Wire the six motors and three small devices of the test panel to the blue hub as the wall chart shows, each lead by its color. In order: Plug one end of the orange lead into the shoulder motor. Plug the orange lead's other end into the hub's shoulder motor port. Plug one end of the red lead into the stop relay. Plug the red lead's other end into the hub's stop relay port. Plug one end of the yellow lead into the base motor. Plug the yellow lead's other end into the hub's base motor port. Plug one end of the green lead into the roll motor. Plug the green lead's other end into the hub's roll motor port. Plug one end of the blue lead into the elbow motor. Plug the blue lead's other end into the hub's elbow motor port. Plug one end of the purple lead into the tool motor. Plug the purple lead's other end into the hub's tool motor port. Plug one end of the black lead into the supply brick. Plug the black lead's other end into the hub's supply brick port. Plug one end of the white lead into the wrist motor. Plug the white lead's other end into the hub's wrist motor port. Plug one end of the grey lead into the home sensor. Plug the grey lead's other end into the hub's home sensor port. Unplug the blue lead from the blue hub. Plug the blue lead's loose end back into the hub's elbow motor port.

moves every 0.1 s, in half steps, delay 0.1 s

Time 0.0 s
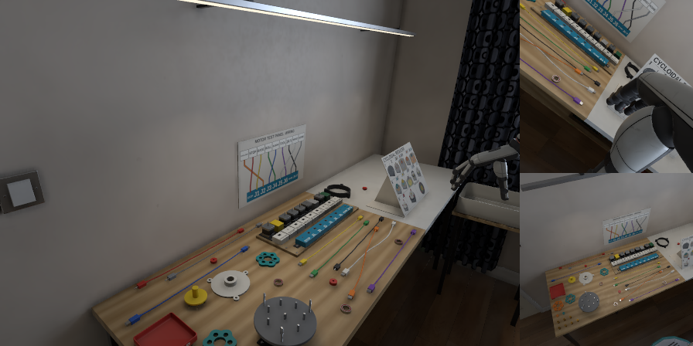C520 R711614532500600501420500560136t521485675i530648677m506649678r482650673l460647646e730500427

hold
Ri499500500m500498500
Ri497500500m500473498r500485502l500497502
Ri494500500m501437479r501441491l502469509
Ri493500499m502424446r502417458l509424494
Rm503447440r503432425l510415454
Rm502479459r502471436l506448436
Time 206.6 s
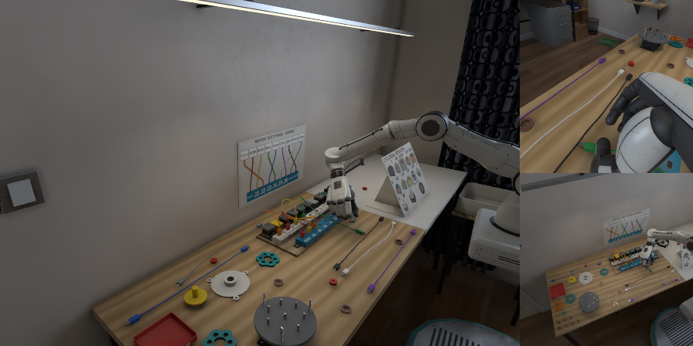C520 R600657548541589481458500409012t524543655i524591657m509562605r486557594l469555585e659553539

R489528511
R494512506
hold
hold
hold
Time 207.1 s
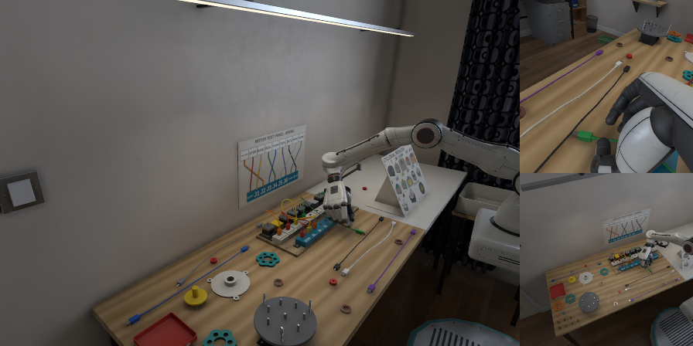C520 R598662550540590481458500409012t524543655i524591657m509562605r486557594l469555585e657560541

hold
R510500496503498508500
R520502491506496514500
R527502490509494517500
R528504489510494518500
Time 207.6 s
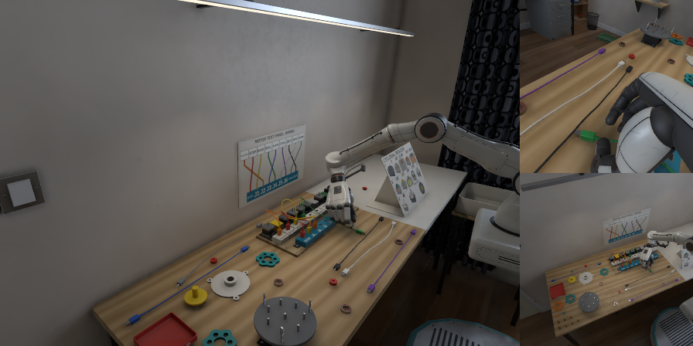C520 R599663549536592484459500409012t524543655i524591657m509562605r486557594l469555585e658555540

R525510489510494518500
R523514489509494517500
R516518493
R507520499
R501518501
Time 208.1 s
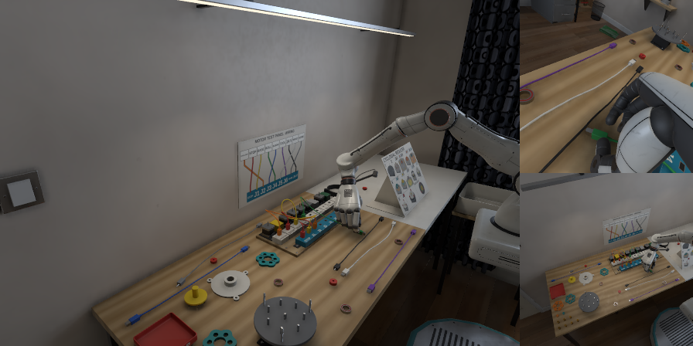C520 R604667547523597492463501407012t524543655i524591657m509562605r486557594l469555585e663543537

R501510501
R503504500
hold
R501498499
hold
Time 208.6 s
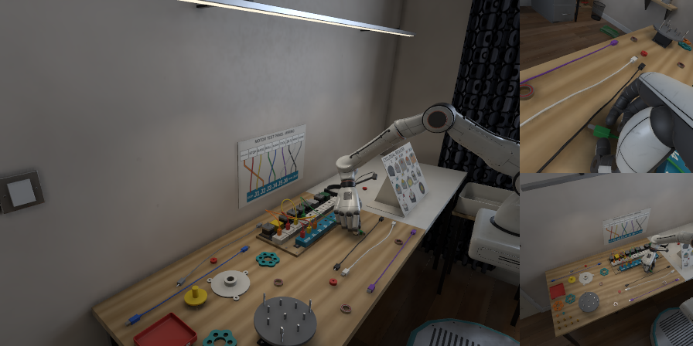C520 R604670547523597492463501407012t524543655i524591657m509562605r486557594l469555585e663545538

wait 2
Rt500504500i501495500
hold
Ri501495500
Rt500503500i500495500
Ri500495500
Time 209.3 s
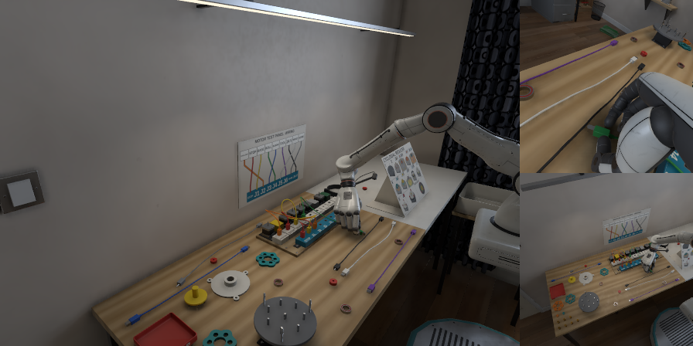C520 R604670547523597492463501407007t524547655i525587657m509562605r486557594l469555585e663545538

Rt500503500i500495500
Rt500503500i501494500
Rt500504500i501494500
Rt500501498i500498498
Rt501507496i501494496m500500497r500500497l501501497
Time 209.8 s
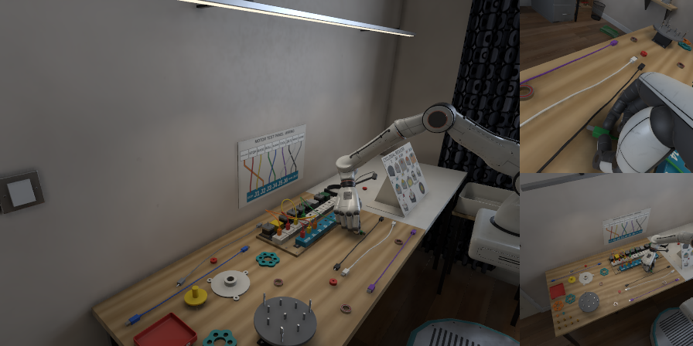C520 R604670547523597492463501407000t524550656i526580658m509562605r486557594l469555585e663545538

Rt502511494i502490493m500499495r500500496l501501496
Rt502513494i503488493r500500496
R503494500t502513494m500500495r500500496l501501496
R503484500i502488494m500500495r500500496
R501474501m500500496r500500496l501501497
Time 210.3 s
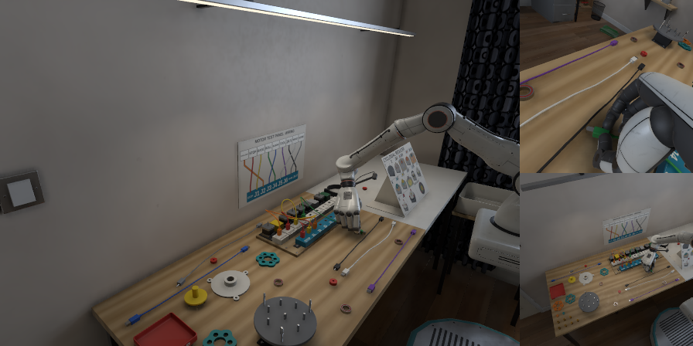C520 R604670547523597492463501407000t525551654i527579656m509561600r486557589l470556580e663545538

R500468500m500500496r500501496l500501497
R501472499m500500496r500501496l500501497
Rm500500496r499501496l500501497
R503496500m500501496r499501496l500501497
hold
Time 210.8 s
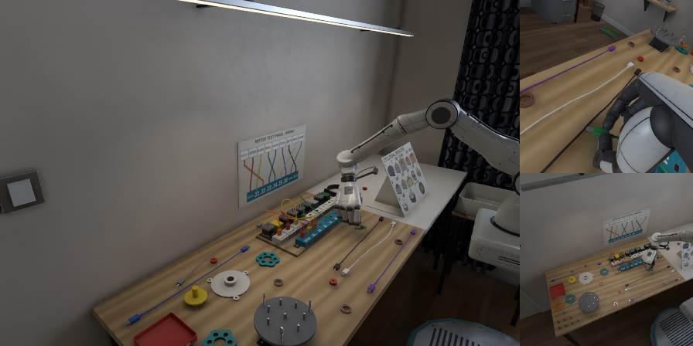C520 R604664547523597492463501407000t524551654i527579657m509561592r486558583l470558575e664541537

Rm500502498r500502498l500501498
hold
R500496497
R487482487r499502499
R470466476
R452448461
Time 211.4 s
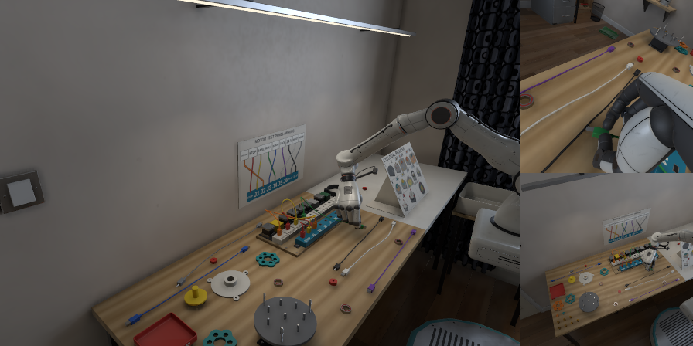C520 R603662546523597492463501407000t524551654i527579657m509564589r486560580l469560572e664541536

R439436451499500501500
R436434451490504510500
R443442461479508519500
R463462480469514528500
R482482496463520534500
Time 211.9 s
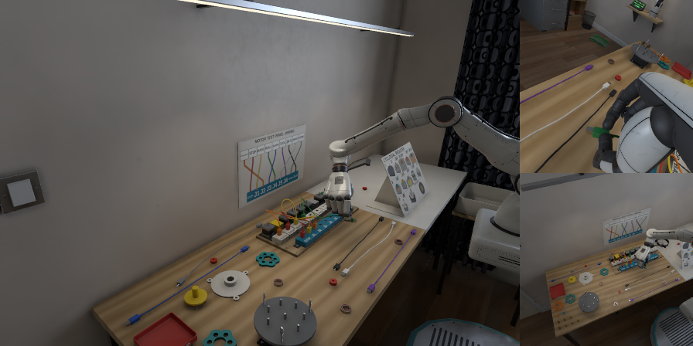C520 R587647534516598485461493408000t524551654i527579657m509564589r485561579l469560572e662538530

R492494503461526537500
R492496503462528538500
R492496503466532540500
R492496503471534538500
R490496501475538537500
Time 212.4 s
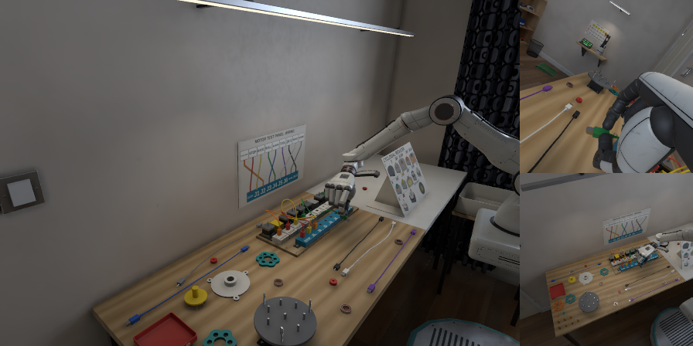C520 R580643532478587456452451427000t524551654i527579657m509564589r485561579l469560572e668538538

R489496500479542535500
R490494499486546534500
R489494497492548531500
R487494496500550528500
R484496496507550524500
